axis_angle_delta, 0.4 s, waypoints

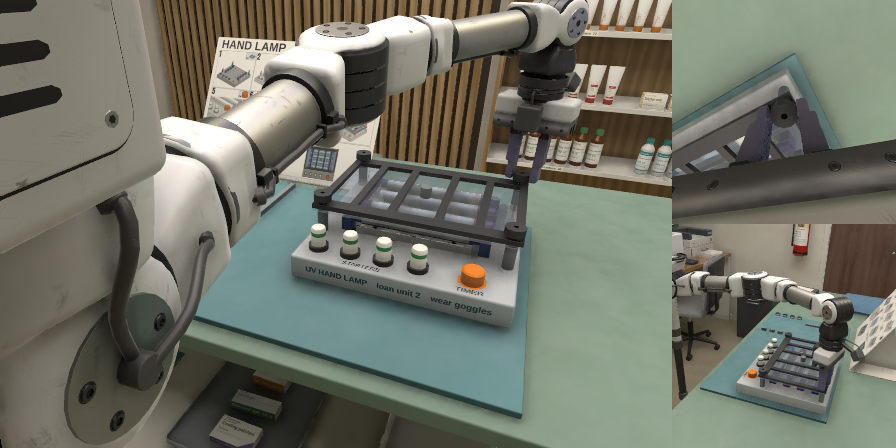R 895 -218 118, 0 0 -100, -29 -96 0, 27. Base. Camera 145 -184 394, 82 32 -48, 36 -93 1

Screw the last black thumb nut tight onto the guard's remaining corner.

position: 0.0 0.0 -0.1; rotation: -0.17 -0.05 -0.98 0.2; gripper: 4.2
base: 0.0 0.0 0.0
